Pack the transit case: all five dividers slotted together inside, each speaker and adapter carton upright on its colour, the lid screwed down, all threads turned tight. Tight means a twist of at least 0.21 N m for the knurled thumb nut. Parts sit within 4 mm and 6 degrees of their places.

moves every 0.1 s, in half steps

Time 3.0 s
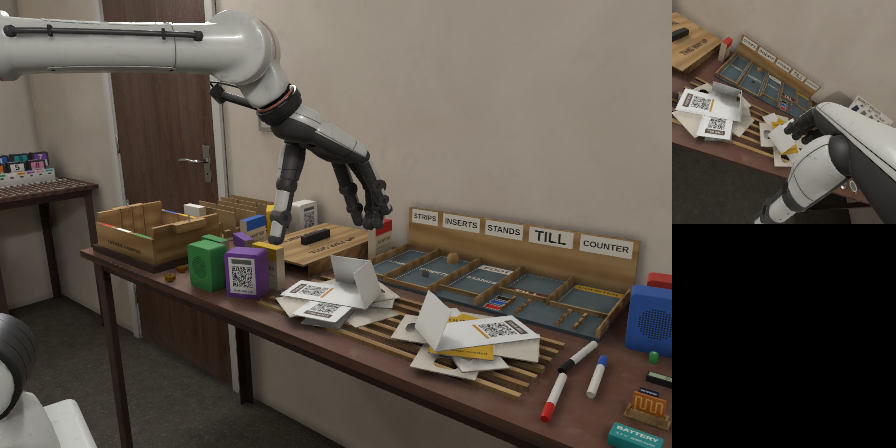C514 R492551449500600500580500560136t521485675i530648677m506649678r482650673l460647646e371495393

hold
hold
Ri501500500m501500500r500485502l500497502
Ri503500500m502500500r501441491l502469509
Rm503500500r502417458l509424494
Ri502501500r503433425l510416454
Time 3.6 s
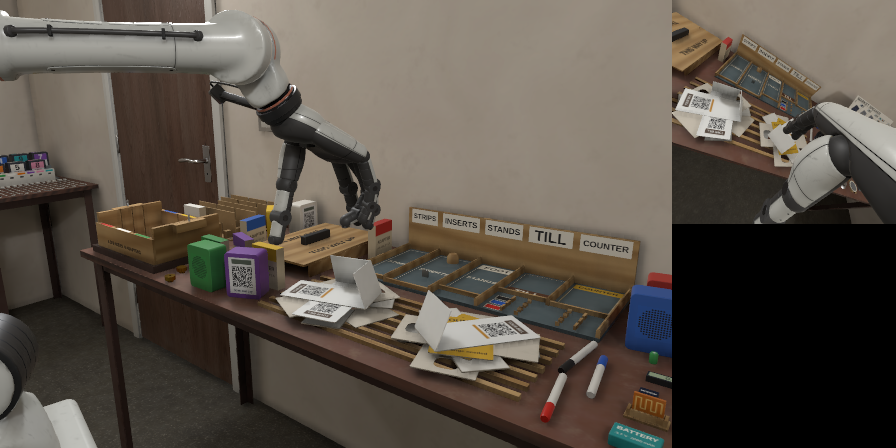C514 R492551449500600500580500560136t521485675i533648677m508649678r484571644l467584648e371495393

Rr502472437l506449436
Rr501496469l501488453
Rr501500493l500501483
Ri501499500r501500497l501501493
R500500512t500506502i501494501m500494500r500500498l501501495
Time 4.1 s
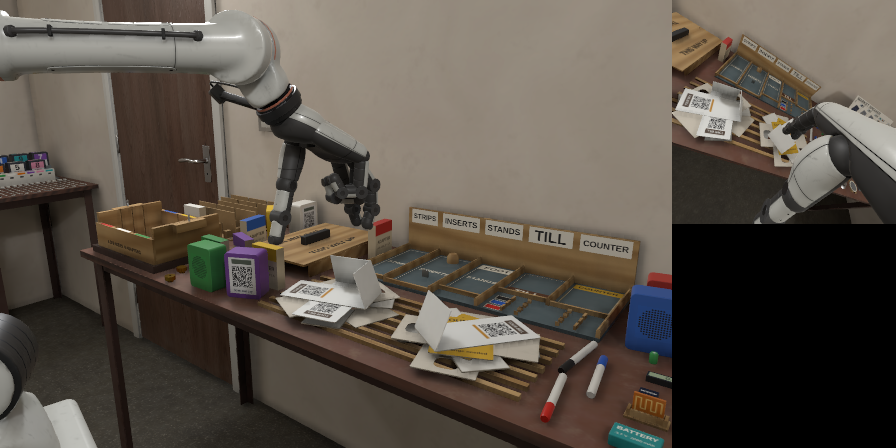C514 R492551449500600500580500560136t521484675i533644678m509649678r486557595l470555587e371495393

R500500530t500511501i500490500m500488500
R500498554502500498500t500511501i500494499m500488500
R502498576502500496500t500511500i500496498m500488500
R500500590502500496500t500511500i500493499m500488500
R502500598504500496500t500512500i500489500m500488500
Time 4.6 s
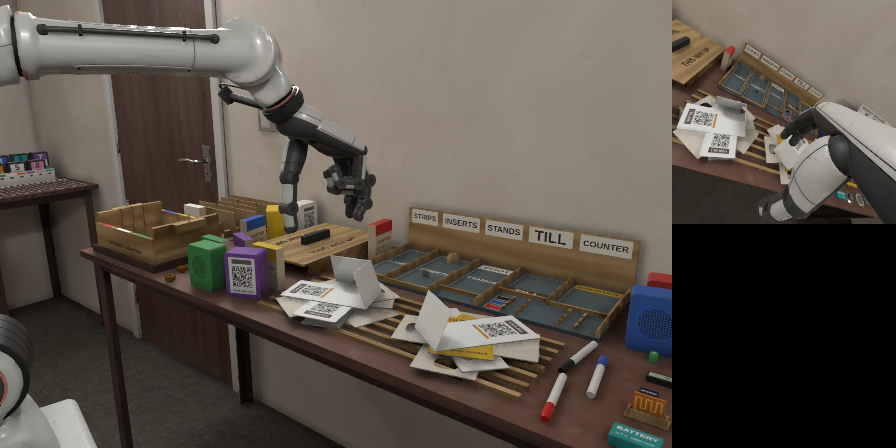C514 R493551468502600500580498560104t522504677i533630678m509628678r486557594l470555585e377494393

R502498600t500511500i500489500m500488500
R502500600504500496500t500511500i500489500m500488500
R500502602t500510500i500489500m500488500
R500506598506500496500t500509500i500489500m500488500
R502526584t500509500i500488500m500488500
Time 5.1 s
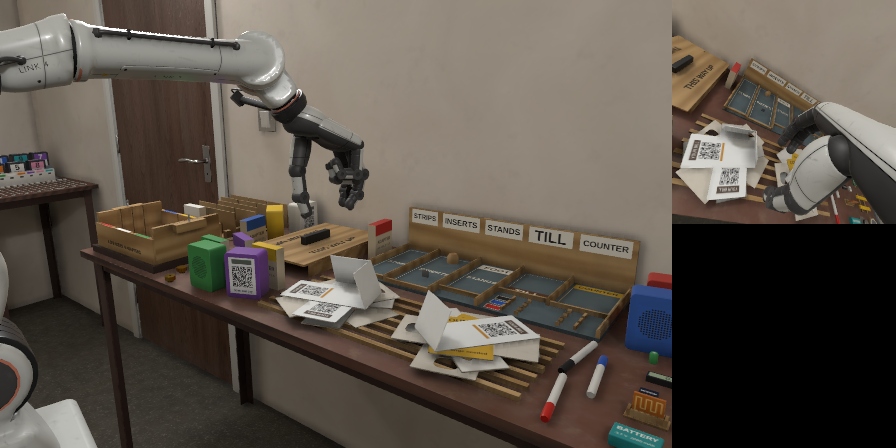C514 R493552496504600503580495560069t522520677i533612678m509608678r486557594l470555585e388494401

R502550562t500509500i500488500m500488500
R500556536504500498500t500510500i500488500m500488500
R498548514t500510500i500487500m500488500
R500530498t500510500i500487500m500488500
R500512496t500511500i500488500m500495500
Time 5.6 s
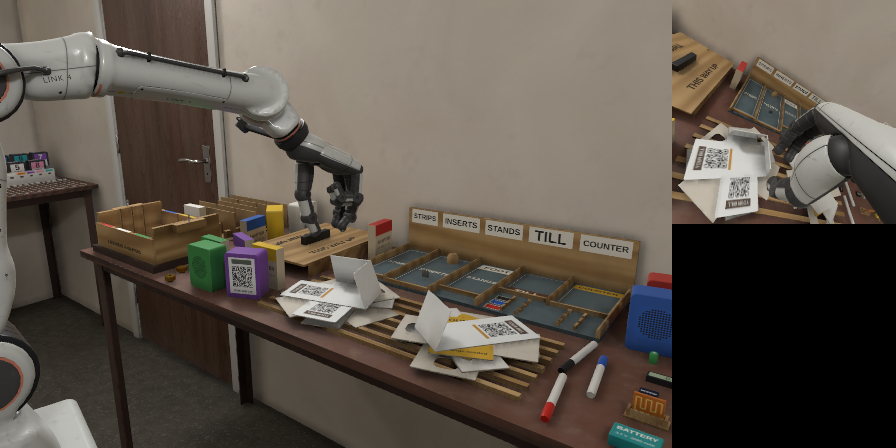C514 R493564503505600504580494560033t522535677i533591678m509589678r486557594l470555585e392495405

Rt500511500i500494500m500495500
Rt500504500m500499500
Rt500508497i499494498m500493498r500500498l500500498
Rt500503500i500498500m500498500r500501500l501500500
R500498496t500505499i500498499m500498499r500501500
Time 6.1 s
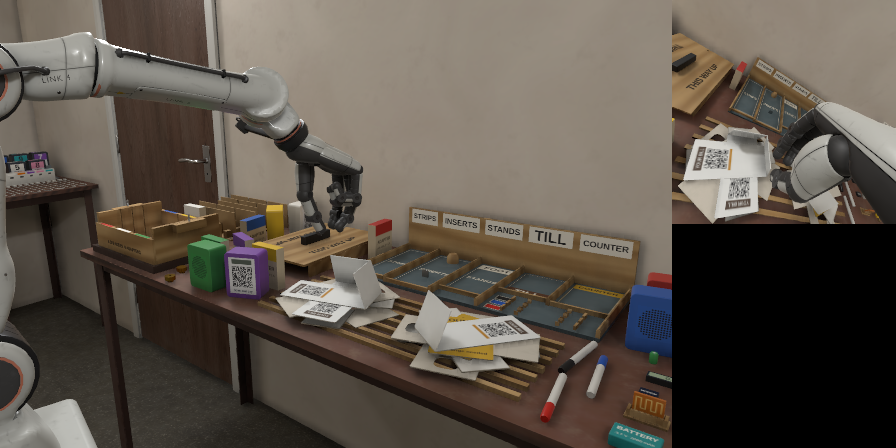C514 R493564503505600504580493560016t522546676i533584678m509584678r486557593l470555584e392495404

Rt501514496i499494498m500495497r500501497l500501498
R500498496t500501500i501501500m500501500r500499500l500500501
Rt500504499i500499500m500498500r500500499l500500499
Rt499493503i501505502m500504502r500500502l500499501
Rt500502500i500499500m500499500r500501500l500500499
R498496498t499496502i500503501m500503501r500500501l501500501
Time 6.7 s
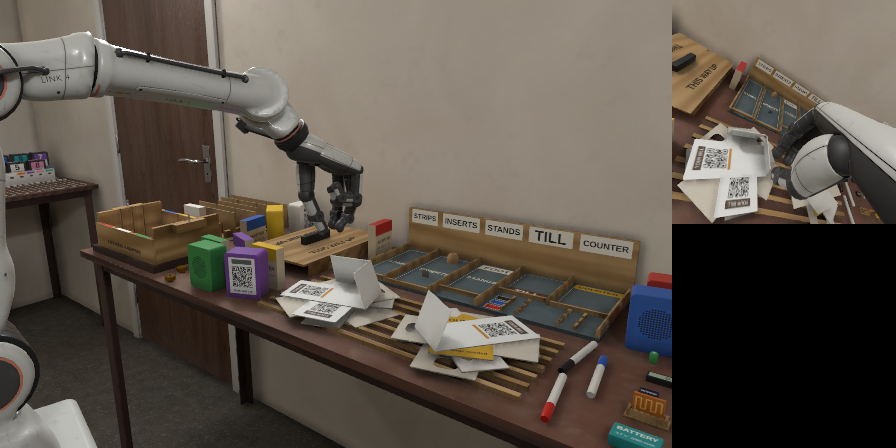C514 R494564502505600504580494560010t522551676i533583678m509583677r486558593l469555584e392495404

R498488498l501500501e498490500
R500474498e500476500
R500458498t500499500e500464500
R500450498e500460500
R500450498e500460500
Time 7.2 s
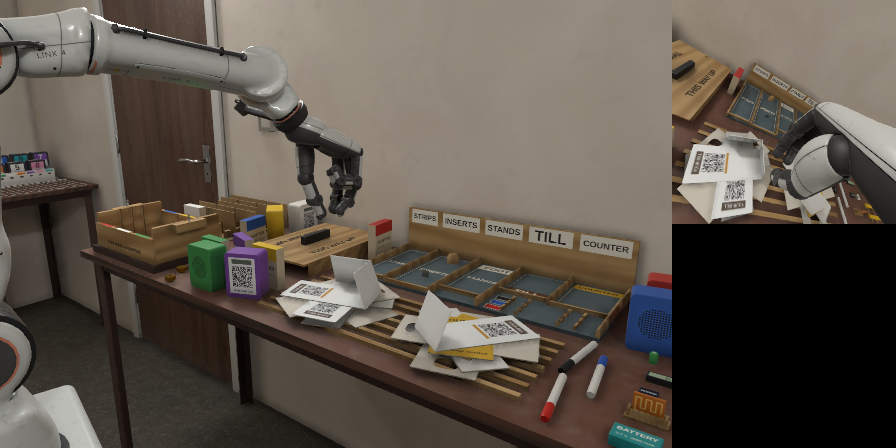C514 R494554502505600504580493560016t521548677i533585678m509585678r486557593l470555585e392488404

R500454498e500460500
R498460498e500460500
R498460498e500460500
R500460498e500460500
R500460498e500460500
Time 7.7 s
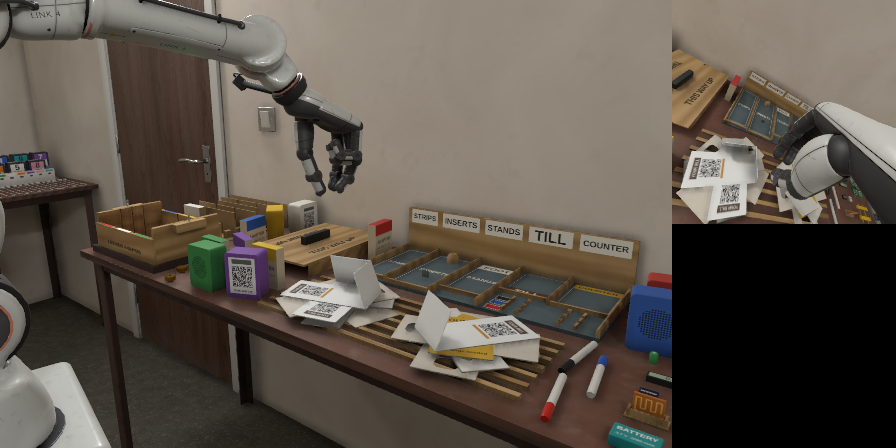C514 R494543502505600504580493560016t521548677i533585678m509585678r486557593l470555585e392477404

R500464496e500460500
R498470498e500458500
R498484498e500474500
hold
hold
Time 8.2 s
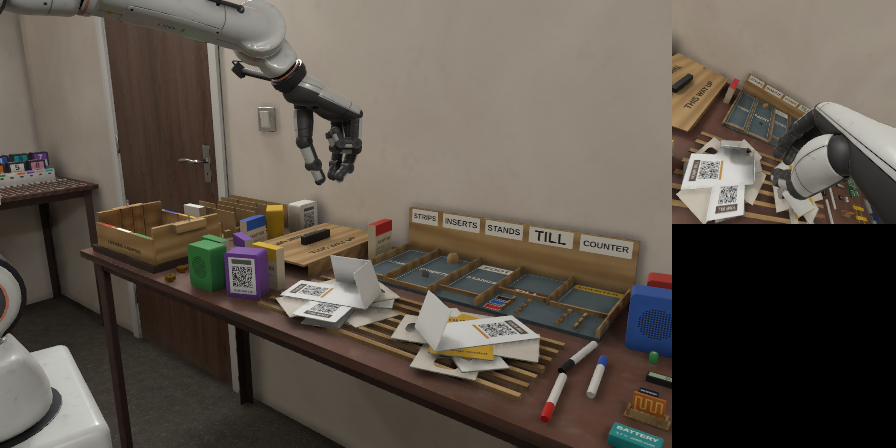C514 R493539502505600504580494560016t521548677i533585678m509585678r486557593l470555585e392469404

hold
hold
R500498498
B502503501
B505511504
B509520507
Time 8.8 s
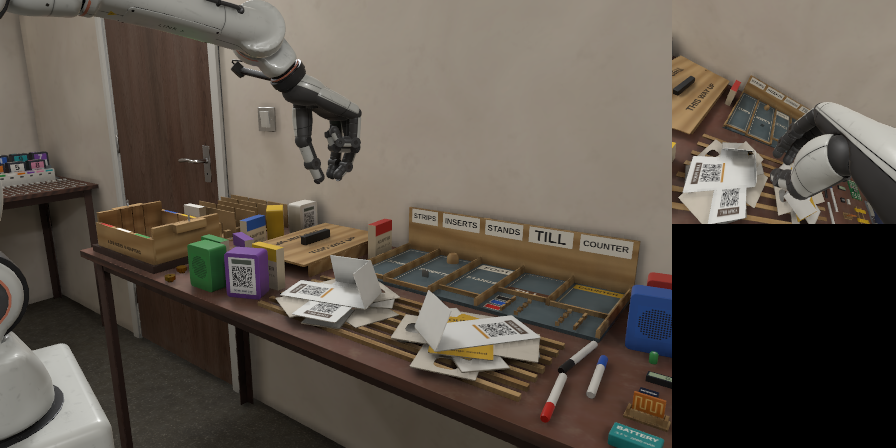C514 R492538506505600505579493560016t521548677i533585678m509585678r486557593l470555585e391469406

B513529510
B517536513
B520544516
B523549518
B525554520
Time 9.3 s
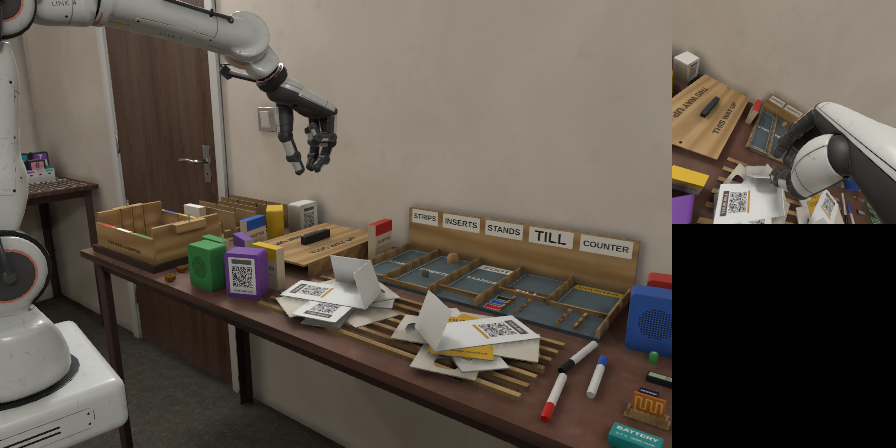C514 R479538538505600505576493565016t521548677i533585678m509585678r486557593l470555585e385469430

B526558521
B527561522
B528563523
B528561522
B527559521
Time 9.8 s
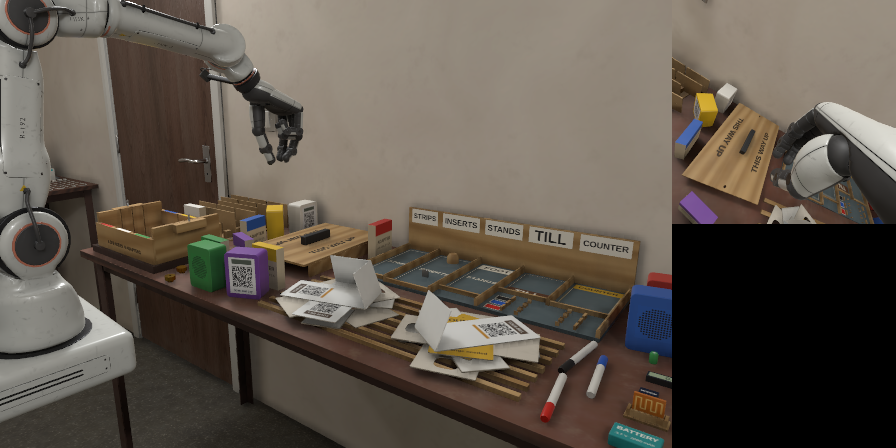C514 R457539582504600505570494571016t521548677i533585678m509585678r486557593l470555585e373469466

B526557521
B524553520
B522548518
B519542515
B516534513
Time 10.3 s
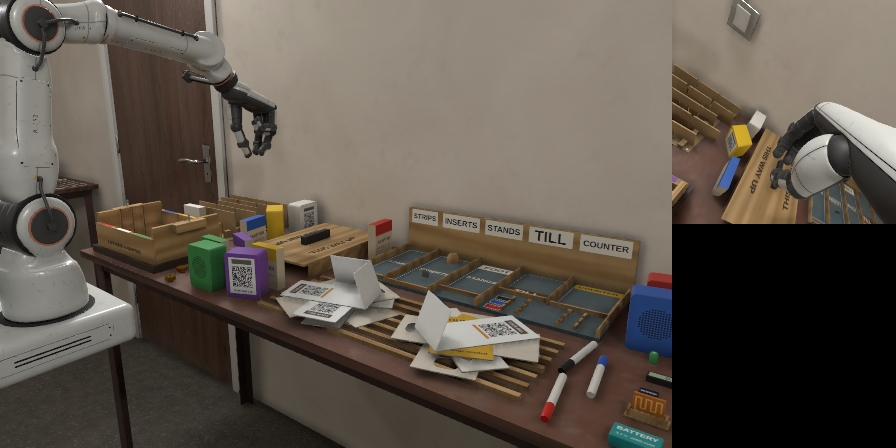C514 R437539616504600505565494576016t521548677i533585678m509585678r486557593l470555585e360469496

B512525510
B508517506
B504508503
hold
hold
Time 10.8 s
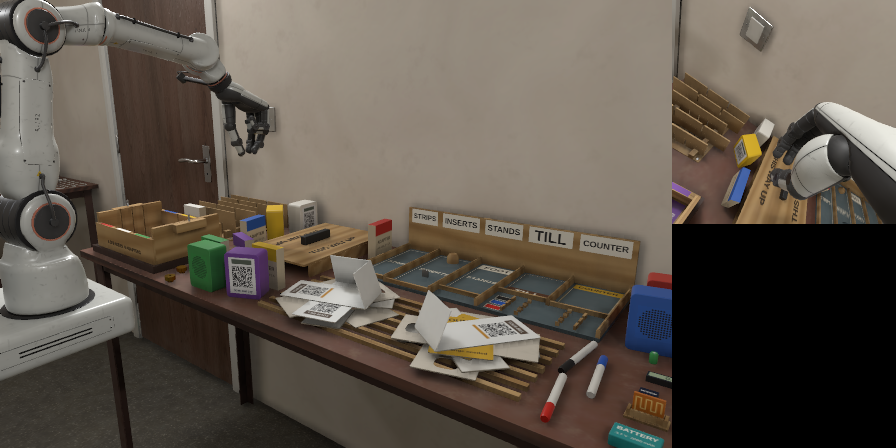C514 R433538623504600505564494577016t521548677i533585678m509585678r486557593l470555585e356469504

hold
hold
R494498520
R490498544502500498500
R484498570
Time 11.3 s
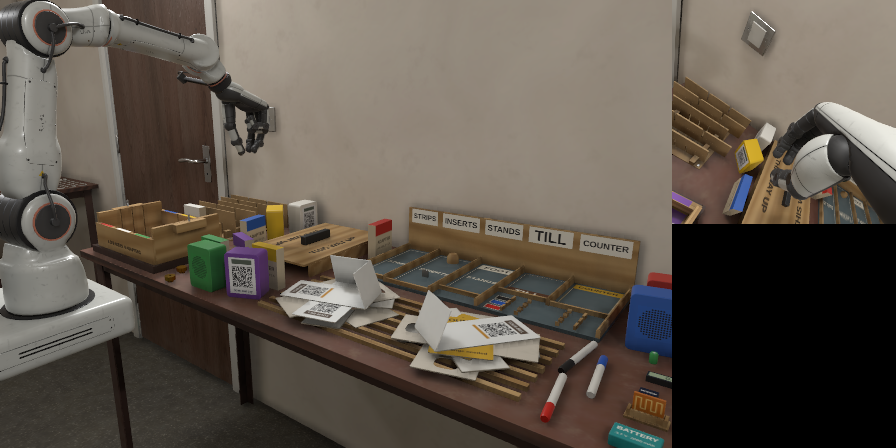C514 R431538630505600506564493577016t521548677i533585678m509585678r486557593l470555585e358469507

R480498588504500498500
R478498602504500496500
R476498606504500496500
R476498604506500496500
R476498602
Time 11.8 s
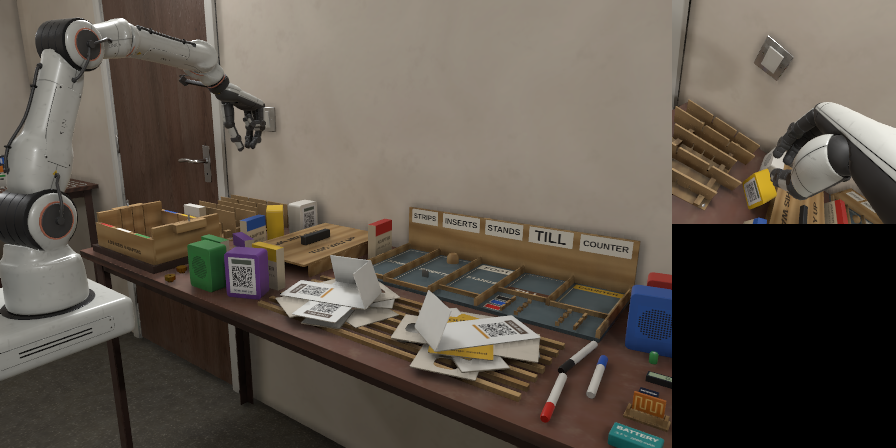C514 R425539659507599508564490576016t521548677i533585678m509585678r486557593l470555585e364475526

R476498604506500498500
R476502604506500496500
R478512602508500496500
R478524600508498496500
R480544592
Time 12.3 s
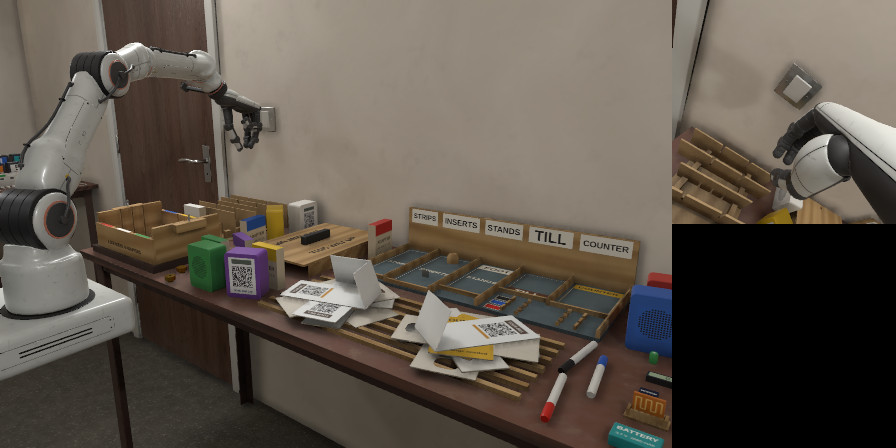C514 R419543687510599511563486576016t521548677i533585678m509585678r486557593l470555585e367489550

R482562582506500496500
R488580564
R492590548
R496594528
R498594514
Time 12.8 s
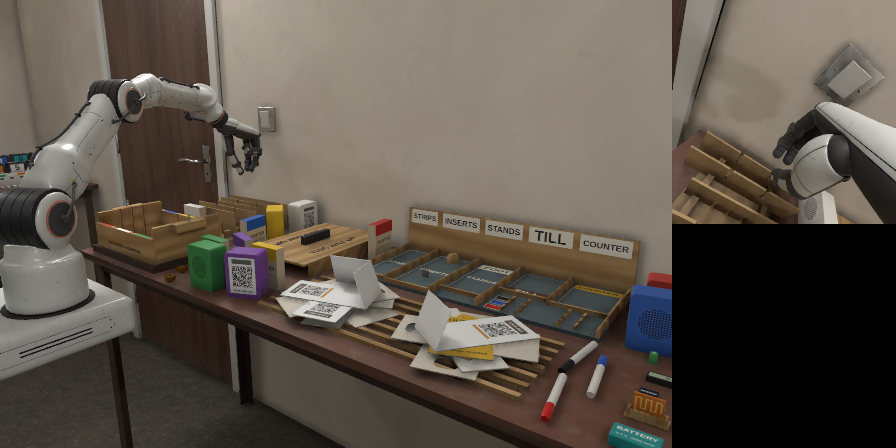C514 R415567702511599512563484576016t521548677i533585678m509585678r486557593l470555585e367504564

R500574502504500500500
R500550498
R502524496
hold
hold
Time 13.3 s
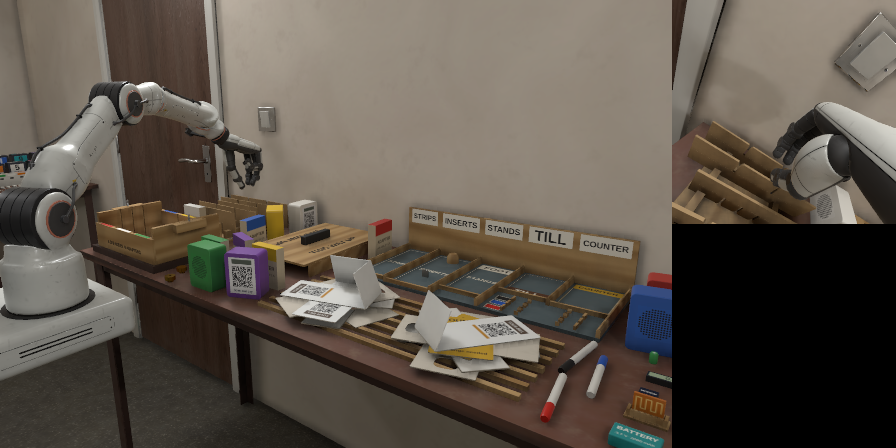C514 R415577702511599513563483576016t521548677i533585678m509585678r486557593l470555585e368505565

hold
hold
R500510504
R498526510500500498500
R498540508
R500542502
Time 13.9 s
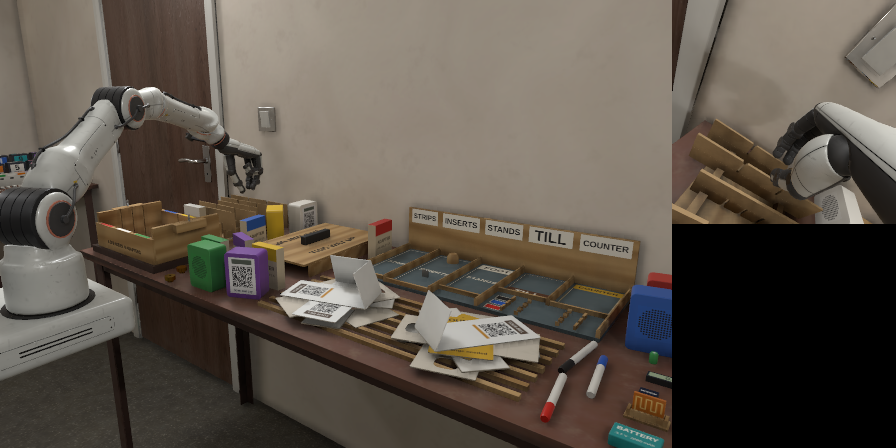C514 R415582704512598513563483576016t521548677i533585678m509585678r486557593l470555585e368508567

R500544496
R500544496
R500540498
R500536498
R500518498
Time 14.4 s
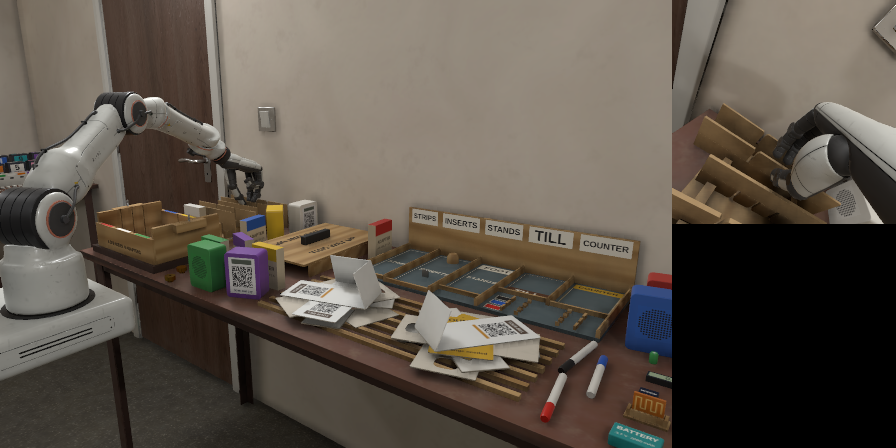C514 R415594704512598513563483576016t521548677i533585678m509585678r486557593l470555585e368511569

hold
R500496496
R500498496
Rt500503500i500496500m500498500
R500498498t500505500i500494500m500496500
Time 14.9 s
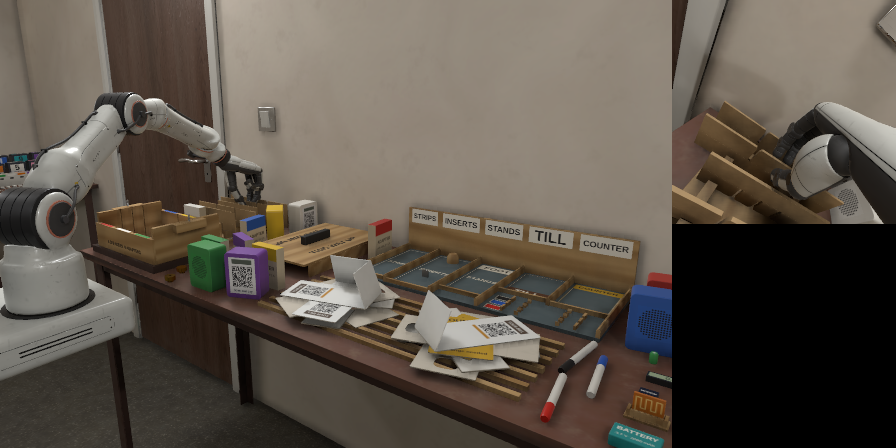C514 R415595704512598513563482576015t521548677i533585678m509585678r486557593l470555585e368511569

R500500496t500505500i500494500m500495500
Rt500505500i500494500m500495500
Rt500505500i500494500m500495500
Rt500505500i500495499m500495500
Rt500500499i500498499m500495500
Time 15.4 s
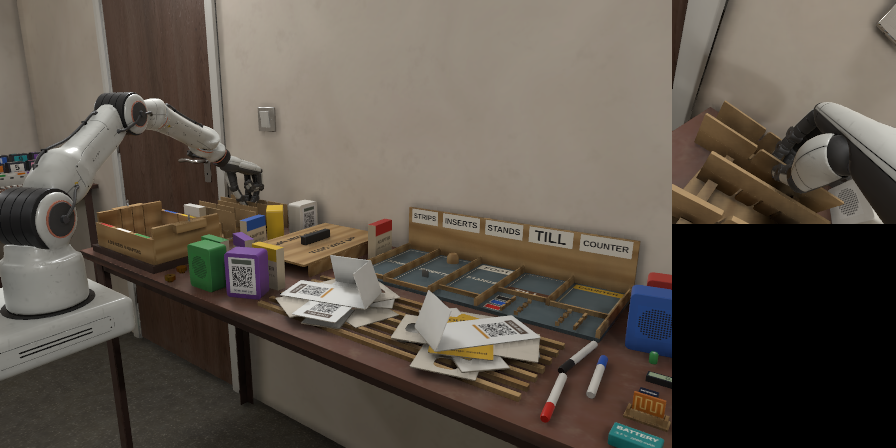C514 R415595704512598513563482576001t521554677i534576679m509577678r486557593l470555585e368511569

Rt500506498i499495498m500499499
Rt501514495i498492497m500497497r500500497l500501497
Rt502522493i498490497m500494496r500500496l501500496
Rt502521492i498489496m499492496r500500496l501501496
Rt502520493r500500496l501501496
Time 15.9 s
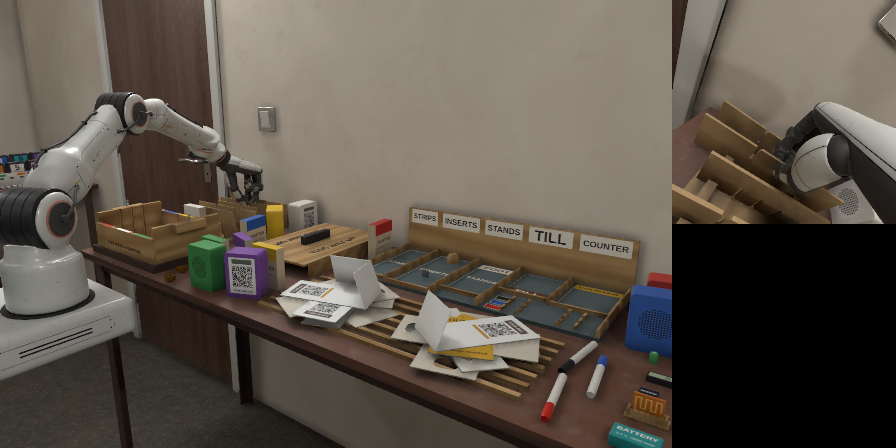C514 R415595704512598513563482576000t521556676i534575679m509576677r486557590l470556581e368511569

R500498498500498500500r500500496
R500486498r500501496l500501497
R502468498r500501496l500501497
R500442496
R498418492r499501496l500501497
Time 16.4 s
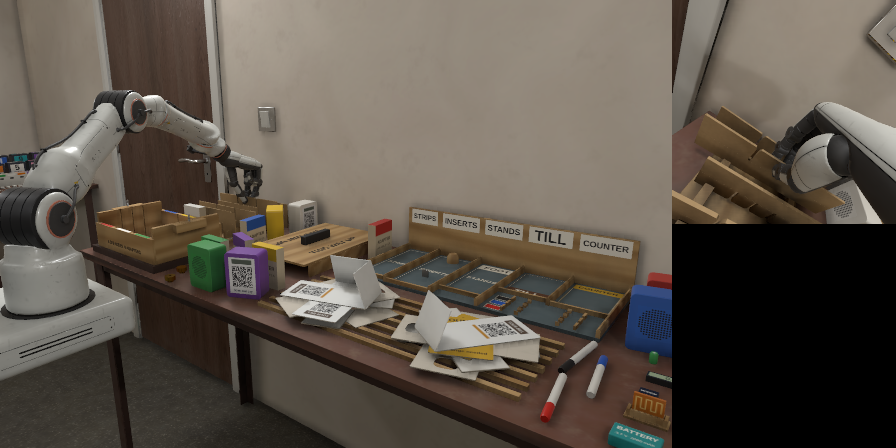C514 R415589704512598513563482576000t521556676i535575678m508576677r486558584l470558576e368509568

R490406484
R484402476
R474408462498500502500r500502498l500501498
R464416448
R452432436
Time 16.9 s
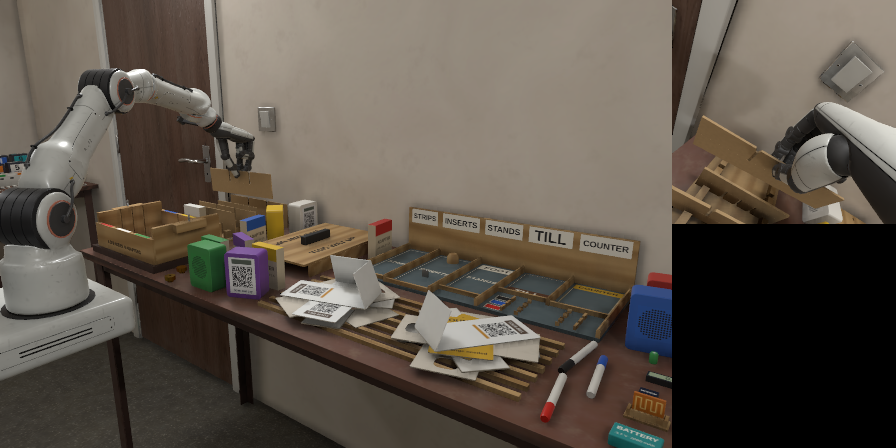C514 R410565696511598513563483576000t521556676i535575678m508576677r486560580l469560572e364496558

R446450426
R442470420
R438482416496500502500
R438492416
R438498414
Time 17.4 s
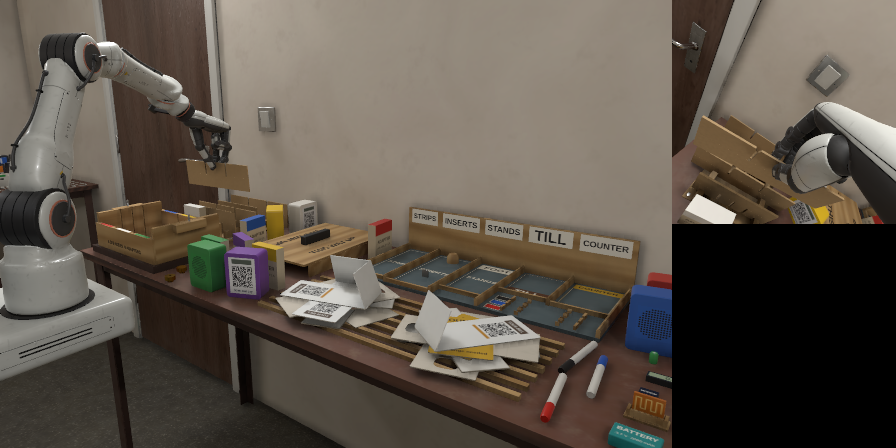C514 R394556676511598513563483576000t521556676i535575678m508576677r486560580l469560572e356479537

R438502412496500502500
R438500414496500504500
R438500416
R438502414
R436502414494500502500
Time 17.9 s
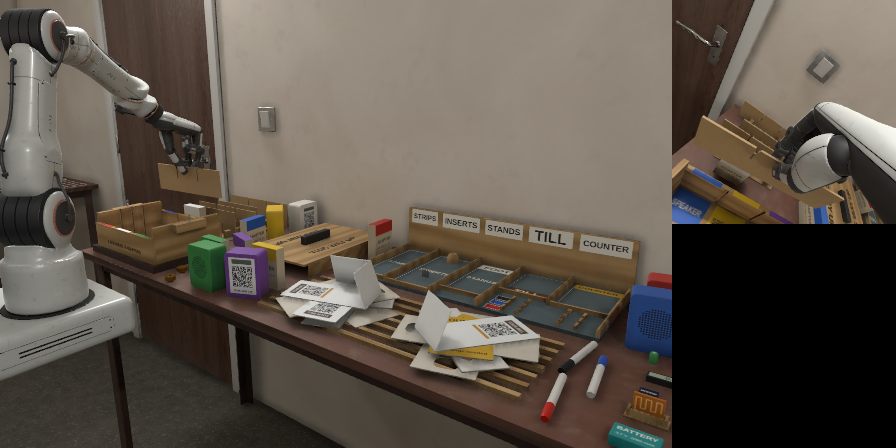C514 R377556653510599513563484576000t521556676i535575678m508576677r486560580l469560572e351471516

R438502414
R436500414
R438500416496500504500
R440506418
R446514424
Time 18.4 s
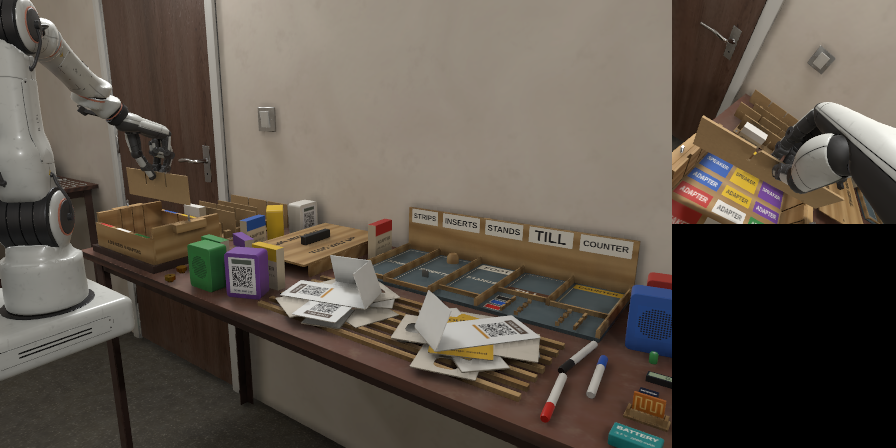C514 R360557630509599512563485576000t521556676i535575678m508576677r486560580l469560572e350468496

R460524444
R480532472496500502500t503520493i496489496r499501499
R492530490
R498516496
hold
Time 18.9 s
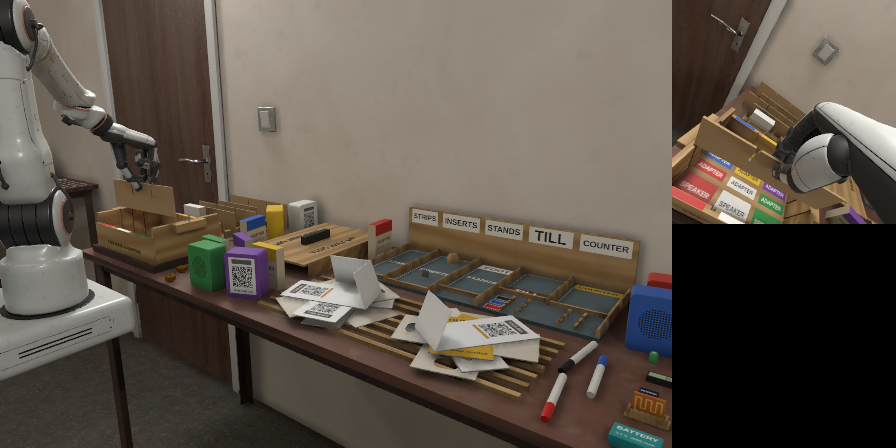C514 R354563623508599510563487576000t521556676i533575679m508576677r485561579l469560572e351468492

hold
hold
R504502498500502502500
R506506498504504506500
R506508496506506508500
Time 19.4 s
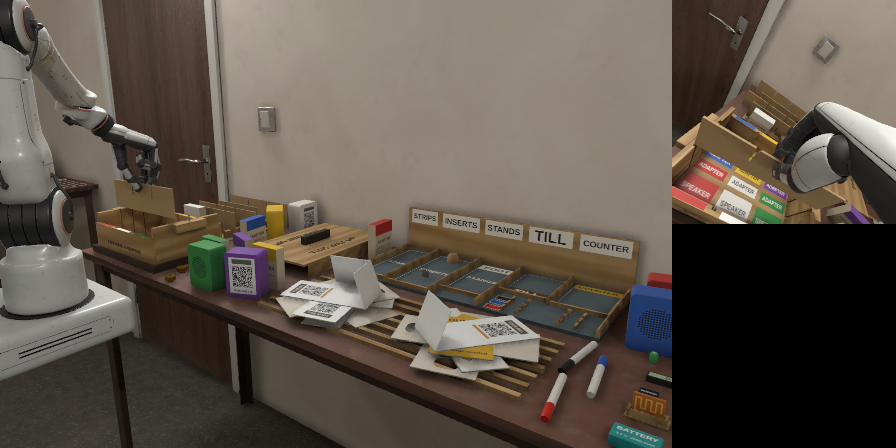C514 R355564623506599511565488575000t521556676i533575679m508576677r485561579l469560572e351468491

R504508496
R502508498
R502506498
R504502496
R504502496
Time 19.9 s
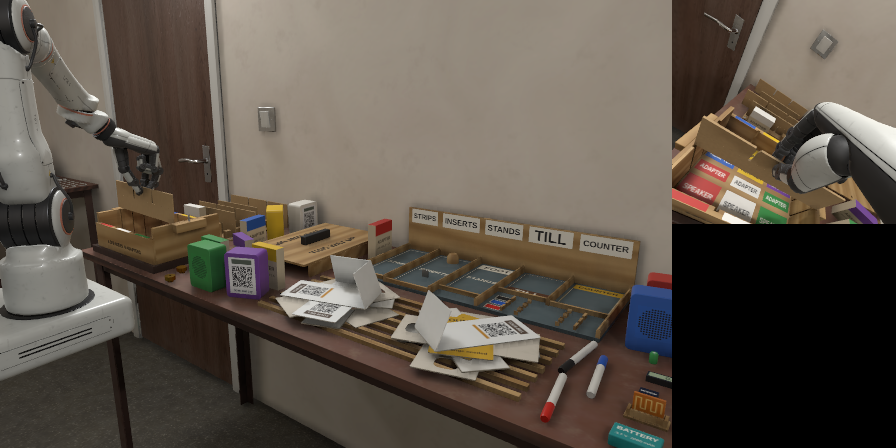C514 R355566622504599512566488574000t521556676i533575679m508576677r485561579l469560572e351468491

R504504496
R504506496
R502508496
R500512498498500498500
R500510500
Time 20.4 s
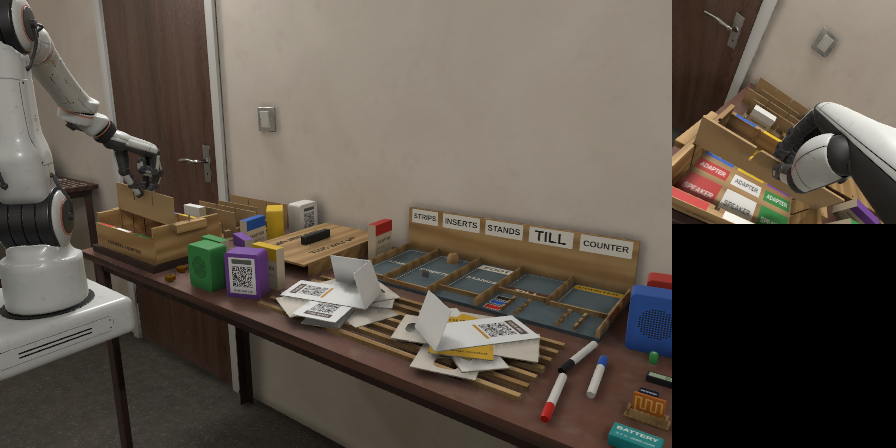C514 R355568622505599512566488574000t521556676i533575679m508576677r485561579l469560572e351468492

R498508502498500498500
R498506500498500498500
hold
hold
R500516500
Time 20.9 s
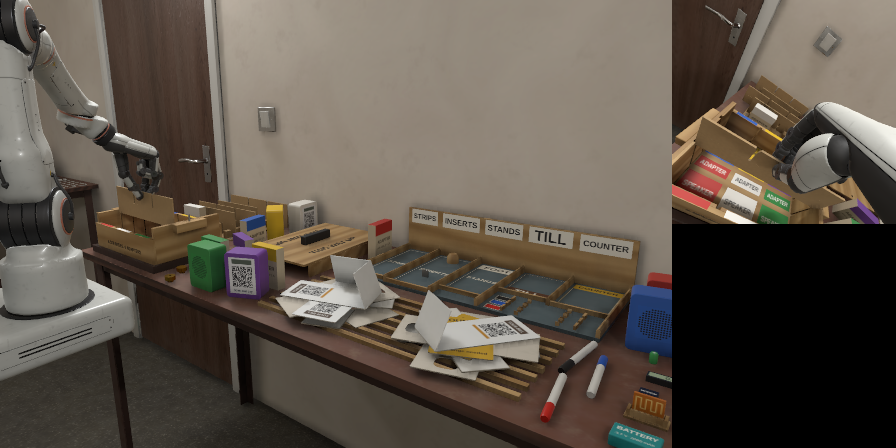C514 R355569623506599511566488574000t521556676i533575679m508576677r485561579l469560572e351468494

R500536500498500498500
R500550500
R500554500
R502558498
R502556498
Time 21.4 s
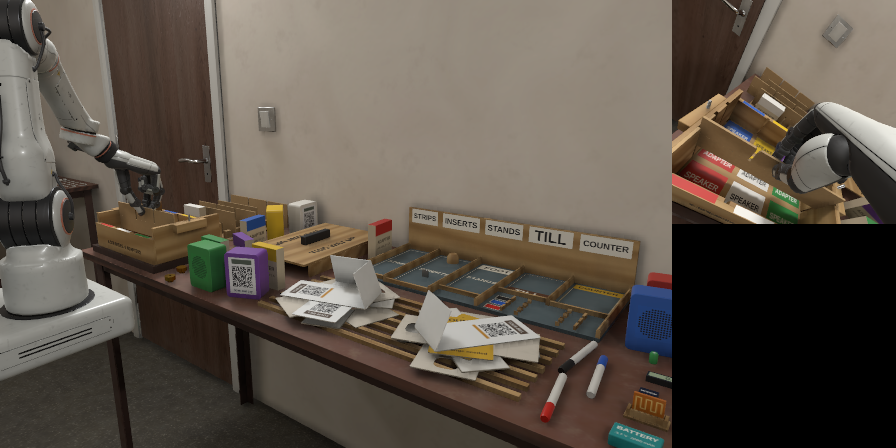C514 R354583623507599509566488574000t521556676i533575679m508576677r485561579l469560572e349469502

R500552498
R500548498
R502536498
R502522498
hold
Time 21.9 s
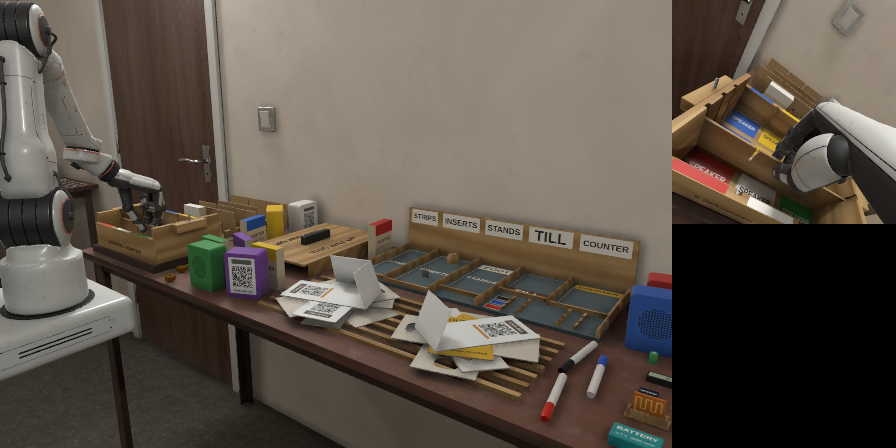C514 R354594623507599510566488574000t521556676i533575679m508576677r485561579l469560572e348470509

R500502498
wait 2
R502498498t502515495i498492497m500494498
Rt501505498i500497499m500498499
Rt500499500i500501500m500501500
R502496498t500499500
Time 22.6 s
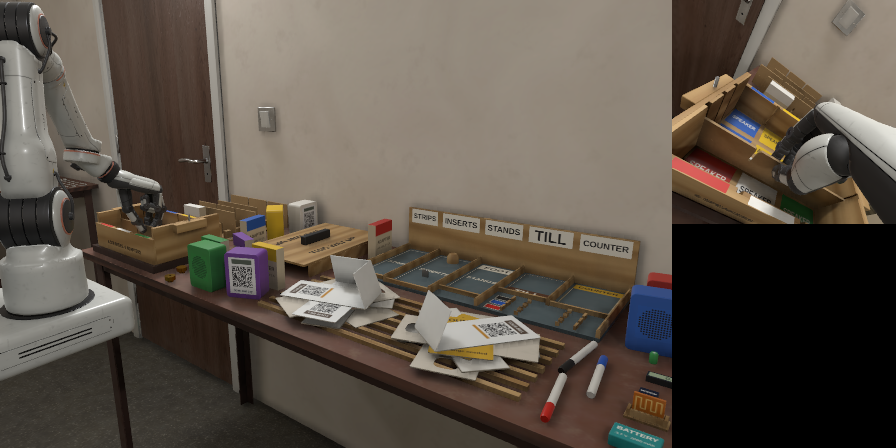C514 R354595623507599510566488574002t521554677i533576679m508577678r485561579l469560572e348470510

R502486498t500499500i499502500m500502500
R500474498t500498500i500502500m500502500
R500468498t500495500i500507500m500506500r500499502l500499502
R500470498t501496500m500505500
R502480498t501498500r500497509l501497507
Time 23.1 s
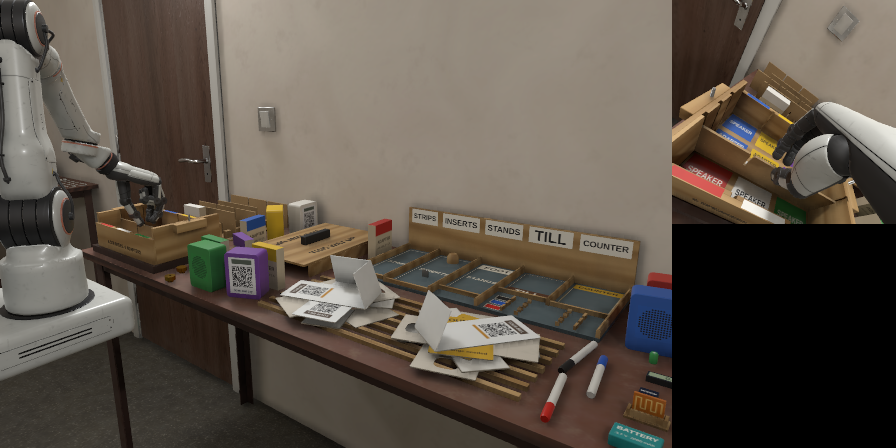C514 R354588623507599510566488574013t521549677i533583679m508583678r485560581l468559574e348469506

Rr500498506l502496506
Ri501500499l501498507
Rr501498504l501500505
R502496500t500499500i500502500m500502500r501498505
R504480502i500502500r500499504l501500503
